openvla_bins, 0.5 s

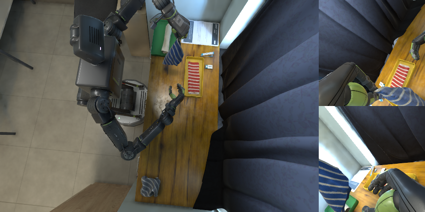R 98 -123 1013, -22 -85 48, 97 -23 5, 34, tips 15 22 124, 21 71 125, 4 72 125, -13 72 122, -27 74 109. L 104 -359 837, 9 8 99, -84 -53 11, 0, tips 15 -39 125, 20 -50 125, 4 -47 125, -12 -47 122, -28 -49 109. Base. Camera 1922, 0 -20 -98

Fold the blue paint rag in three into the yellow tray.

140 119 122 134 124 110 88 128 128 128 128 127 128 128 127 128 128 128 128 128 128 128 128 128 128 129 140 187 0 128 128 128 128 128 128 128 128 128 128 128 128 128 128 128 128 128 128
